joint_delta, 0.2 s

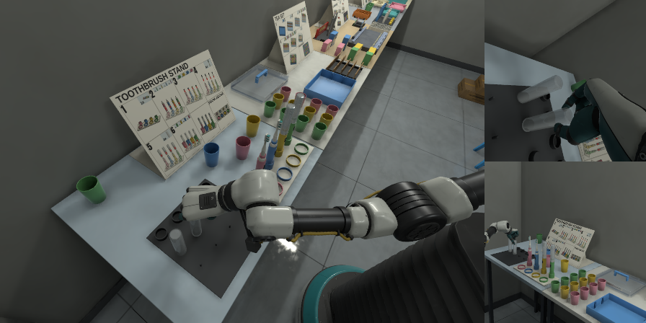R joints 55 -12 43 -21 -45 -8, 755 -135 102, 28 -27 -92, 94 28 20, 14, tips 15 26 124, 15 66 125, 7 44 65, -10 41 58, -21 40 52. Torso joints 341. Base. Camera 656 128 643, -2 -65 -76, -100 -6 8

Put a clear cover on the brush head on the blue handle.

R499500502500500499486t501513497i501488497m500501498r500501498l500500500 B500500500
